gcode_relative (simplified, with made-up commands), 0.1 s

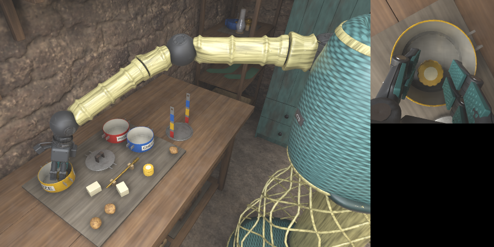R 1019 44 69, 30 9 -95, 26 -96 0, 48. Base. Camera 534 633 824, 2 -77 -63, -100 -6 4

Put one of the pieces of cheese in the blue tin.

G91 G1 X-4.1 Y1.8 Z15.0 A0.0 B-0.5 C1.0 S47.9
